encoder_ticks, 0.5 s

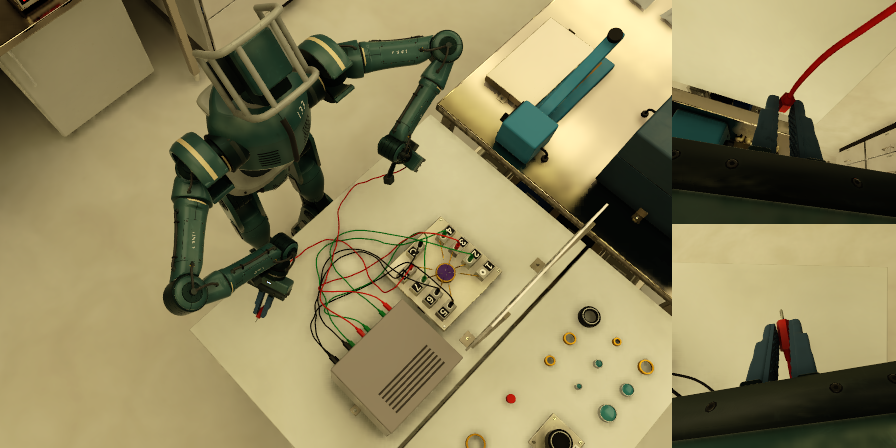R joints 89 48 -124 130 49 -110 -20, 347 -327 117, 24 -70 -67, -95 -32 0, 12. L joints 96 58 -123 134 62 -97 -7, 320 319 116, 8 50 -86, -99 -3 -10, 12. Torso joints 491. Base. Camera 786 -447 1783, -27 25 -93, 69 72 -1
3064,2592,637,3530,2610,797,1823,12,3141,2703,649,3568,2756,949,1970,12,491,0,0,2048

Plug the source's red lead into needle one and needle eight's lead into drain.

3152,2508,620,3581,2504,889,1607,0,3170,2757,793,3331,2970,1239,1812,0,490,0,0,2048
